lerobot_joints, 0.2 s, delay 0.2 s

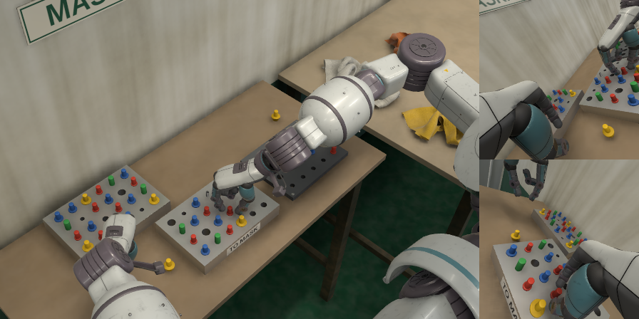R joints 133 11 -96 107 59 -62 65, 650 275 886, 5 4 -100, 75 66 6, 10, tips 21 36 154, 23 80 155, 9 53 91. L joints 77 101 -43 105 125 -41 -36, 649 567 944, 20 -12 -97, -84 49 -23, 11, tips 21 -36 153, 23 -80 155, 9 -54 93. Torso joints 284. Base. Camera -91 840 2031, 54 -43 -72, -61 -79 1
{"right_j1.pos": 133.3, "right_j2.pos": 10.9, "right_j3.pos": -96.3, "right_j4.pos": 106.8, "right_j5.pos": 59.1, "right_j6.pos": -61.9, "right_j7.pos": 65.4, "right_grip.pos": 9, "right_thumb_x.pos": 21.5, "right_thumb_y.pos": 35.9, "right_thumb_z.pos": 153.6, "right_index_x.pos": 23.0, "right_index_y.pos": 79.9, "right_index_z.pos": 155.4, "right_middle_x.pos": 8.9, "right_middle_y.pos": 53.5, "right_middle_z.pos": 90.8, "left_j1.pos": 76.7, "left_j2.pos": 100.8, "left_j3.pos": -43.1, "left_j4.pos": 104.5, "left_j5.pos": 124.7, "left_j6.pos": -41.4, "left_j7.pos": -36.4, "left_grip.pos": 9, "left_thumb_x.pos": 21.2, "left_thumb_y.pos": -36.1, "left_thumb_z.pos": 153.0, "left_index_x.pos": 23.5, "left_index_y.pos": -79.6, "left_index_z.pos": 154.5, "left_middle_x.pos": 8.6, "left_middle_y.pos": -54.4, "left_middle_z.pos": 92.5, "t1.pos": 284.1, "forward.pos": 0.0, "left.pos": 0.0, "turn_left.pos": 0.0}

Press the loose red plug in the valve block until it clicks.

{"right_j1.pos": 134.8, "right_j2.pos": 10.9, "right_j3.pos": -95.5, "right_j4.pos": 106.7, "right_j5.pos": 58.8, "right_j6.pos": -61.5, "right_j7.pos": 65.8, "right_grip.pos": 9, "right_thumb_x.pos": 21.7, "right_thumb_y.pos": 35.9, "right_thumb_z.pos": 153.6, "right_index_x.pos": 23.0, "right_index_y.pos": 80.0, "right_index_z.pos": 155.4, "right_middle_x.pos": 8.9, "right_middle_y.pos": 53.6, "right_middle_z.pos": 92.1, "left_j1.pos": 76.7, "left_j2.pos": 100.7, "left_j3.pos": -43.2, "left_j4.pos": 104.5, "left_j5.pos": 124.6, "left_j6.pos": -41.3, "left_j7.pos": -36.4, "left_grip.pos": 9, "left_thumb_x.pos": 21.4, "left_thumb_y.pos": -35.9, "left_thumb_z.pos": 152.9, "left_index_x.pos": 23.3, "left_index_y.pos": -80.0, "left_index_z.pos": 154.4, "left_middle_x.pos": 8.1, "left_middle_y.pos": -53.9, "left_middle_z.pos": 92.6, "t1.pos": 285.0, "forward.pos": 0.0, "left.pos": 0.0, "turn_left.pos": 0.0}
